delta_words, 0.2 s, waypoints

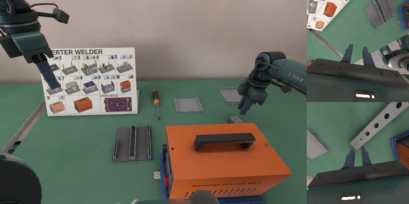R 365 410 423, -2 100 -1, -21 -2 -98, 21. L -262 199 312, 0 100 -1, 68 0 -74, 30. Base. Head 17 41. Camera 1296, 0 66 75, 100 0 0

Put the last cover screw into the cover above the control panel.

R left 2 down 7 away 6 tipaway 0 L right 0 B500500500
